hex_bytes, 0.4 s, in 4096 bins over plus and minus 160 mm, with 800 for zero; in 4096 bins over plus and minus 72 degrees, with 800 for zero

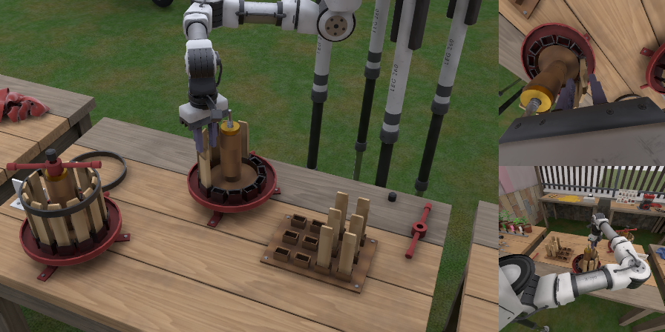R -113 803 1105, 0 100 -1, -79 -1 -61, 28. Base. Camera 1016, 0 62 78, 100 1 0

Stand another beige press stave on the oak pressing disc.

B735ED56E8067F9746BF3800800800
